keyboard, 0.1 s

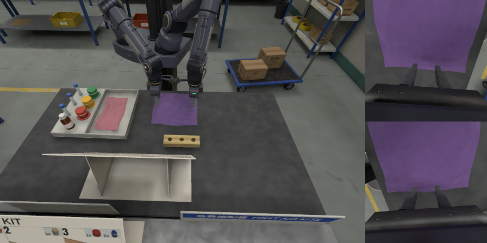R -131 685 716, 0 100 1, -5 1 -100, 40. L 62 685 705, 0 100 0, 5 0 100, 40. Base. Camera 747, 1 77 63, 100 -1 0

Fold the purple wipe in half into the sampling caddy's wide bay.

R> a1 f11 L> d1 f11
